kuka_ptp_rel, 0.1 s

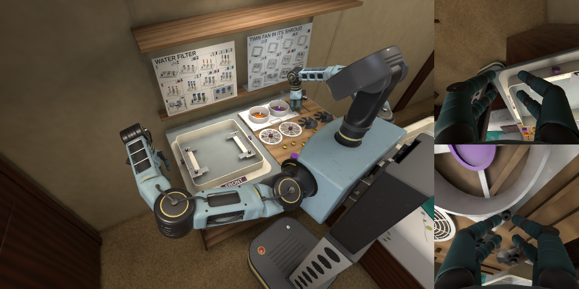R joints 101 51 -124 63 -76 84 -111, 506 -453 49, -22 -11 -97, 47 -88 0, 14, tips 19 -15 131, 19 15 131, -19 16 131, -19 -16 131. L joints 121 73 -118 83 -73 97 -21, 453 444 178, -9 -15 -98, 86 -50 0, 33, tips 18 25 131, 19 -25 131, -19 -25 131, -19 25 131. Torso joints 648. Base. Camera -82 516 828, 59 -37 -72, -58 -81 -6

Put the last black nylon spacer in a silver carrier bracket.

R: PTP_REL {A1 -0.16, A2 -0.11, A3 0.03, A4 -0.27, A5 0.06, A6 -0.03, A7 -0.16}
R: GRIP(5.9)
R: SET_thumb({thumb_x 0.0, thumb_y 1.2, thumb_z 0.0})
R: SET_index({index_x 0.0, index_y -1.5, index_z 0.0})
R: SET_middle({middle_x 0.0, middle_y -1.4, middle_z 0.0})
R: SET_ring({ring_x 0.0, ring_y 1.4, ring_z 0.0})
L: PTP_REL {A1 -0.04, A2 -0.11, A3 -0.01, A4 -0.07, A5 0.03, A6 -0.02, A7 0.02}
L: GRIP(32.6)
